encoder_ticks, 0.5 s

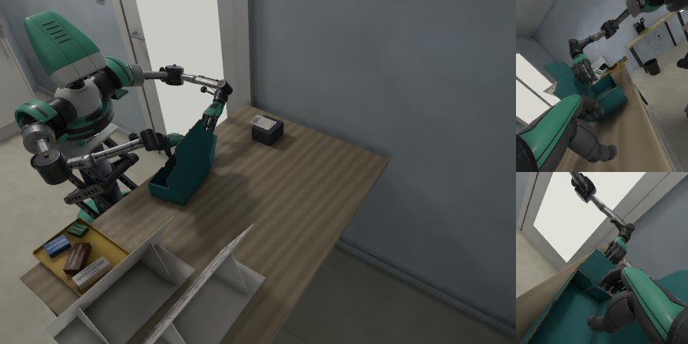R joints 104 36 -87 86 124 -59 -54, 548 2 955, 8 19 -98, -8 98 18, 59, tips 15 10 125, 21 84 126, 4 84 126, -12 83 122, -27 85 109. L joints 66 59 -47 80 129 -80 -75, 537 242 903, 2 -41 -91, -6 91 -41, 63, tips 15 -8 125, 21 -85 125, 4 -86 125, -12 -86 122, -27 -88 109. Torso joints 179. Base. Camera 1356 -885 1931, -32 65 -69, 90 43 -1
3230,2454,1063,3022,3462,1380,1432,59,15,10,125,21,84,126,4,84,126,-12,83,122,-27,85,109,2802,2721,1510,2954,3520,1139,1190,63,15,-8,125,21,-85,125,4,-86,125,-12,-86,122,-27,-88,109,179,0,0,2048

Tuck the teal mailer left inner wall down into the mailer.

3269,2563,1047,3084,3411,1342,1385,44,15,16,125,21,75,126,4,74,126,-12,73,121,-27,77,109,2828,2687,1507,2913,3514,1107,1181,35,15,-16,124,21,-78,125,4,-78,125,-12,-79,122,-27,-81,109,179,0,0,2048
